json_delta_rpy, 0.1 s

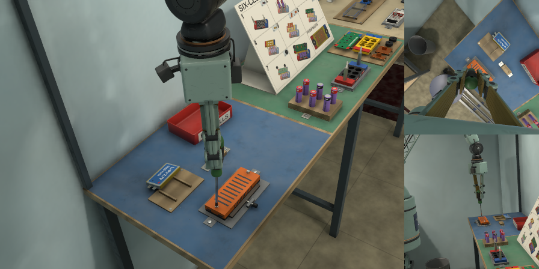R 605 108 194, 0 0 -100, 64 -77 0, 30. Base. Camera 186 601 771, 52 -58 -63, -78 -61 -8

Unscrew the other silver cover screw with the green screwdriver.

{"arm": {"rotation": {"roll": -0.1, "pitch": 0.0, "yaw": 8.8}, "grip": 0.00}}
